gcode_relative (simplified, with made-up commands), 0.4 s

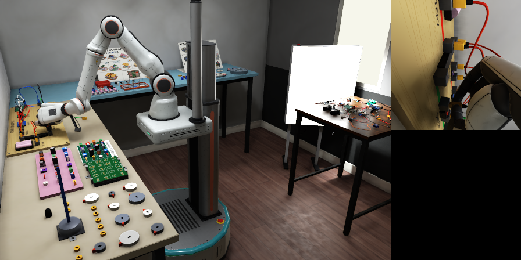R 624 -291 893, 11 -83 -55, 99 3 15, 0, tips 21 54 154, 26 77 158, 9 64 89, -15 62 79, -31 60 72. Base. Camera 621 1492 1516, -41 -82 -39, -89 45 -2

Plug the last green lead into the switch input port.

G91 G1 X0.3 Y-0.7 Z3.4
